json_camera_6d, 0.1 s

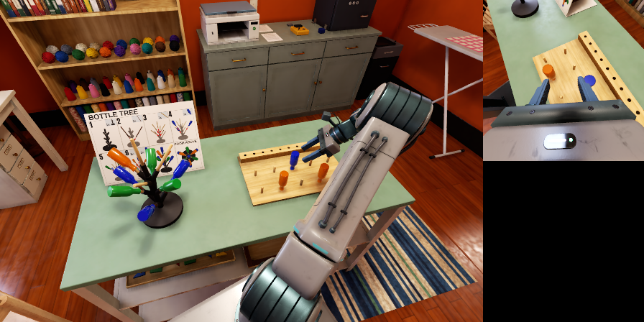R 240 -29 886, -68 45 58, 13 -70 70, 56. Base. Head -28 46. Camera 788, 0 -70 -71
{"arm": {"position": [0.240, -0.029, 0.886], "rotation": [-0.724, -0.548, -0.419, 0.129, -0.705, 0.697], "gripper": 0.056}, "base": [0.000, 0.000, 0.000], "head": [-0.493, 0.802]}

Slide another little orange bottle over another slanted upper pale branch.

{"arm": {"position": [0.291, -0.015, 0.900], "rotation": [-0.680, -0.559, -0.475, 0.095, -0.709, 0.699], "gripper": 0.056}, "base": [0.000, 0.000, 0.000], "head": [-0.492, 0.802]}
